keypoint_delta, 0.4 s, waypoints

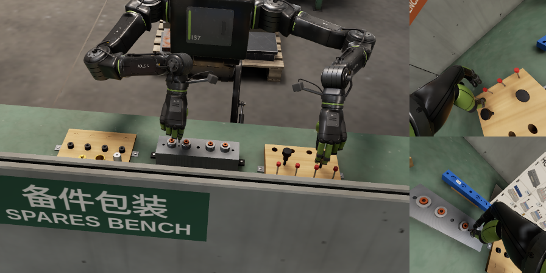R -39 962 1043, -1 99 15, -8 15 -99, 0, tips 14 35 125, 17 51 125, 6 43 69, -10 40 62, -20 38 57. L 371 930 948, 0 100 0, 7 0 100, 37, tips 15 -21 124, 24 -73 125, 6 -72 125, -10 -40 66, -21 -39 59. Base. Camera 1869, 3 68 73, 100 -4 0

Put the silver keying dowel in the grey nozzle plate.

R500502500t501508498i501496498m500500500r500500500l501500500 L500500500501500495501500504t500500500i500500500m500500500r500500500l500500500 B500500500
